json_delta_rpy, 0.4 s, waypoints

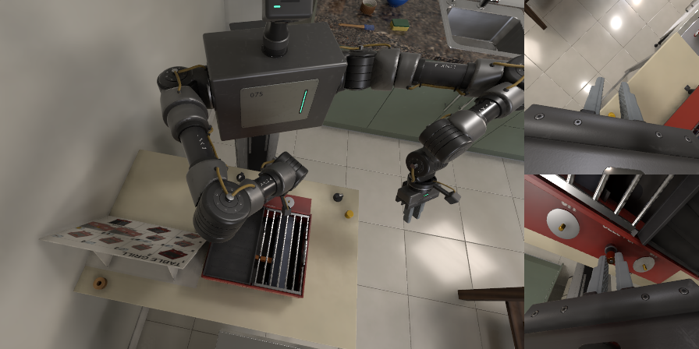R 286 -36 140, -19 -8 -98, 38 -92 0, 12. L 490 361 274, 49 9 -87, 18 -98 0, 25. Base. Camera 613 -175 1027, -42 13 -90, 21 98 5

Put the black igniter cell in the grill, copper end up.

{"right": {"position": {"x": -0.1, "y": -0.5, "z": -11.0}, "grip": 0.00}, "left": {"position": {"x": -0.1, "y": 0.1, "z": 0.0}}, "base": {"forward": 0.1, "left": 0.0, "turn_left": 0.0}}
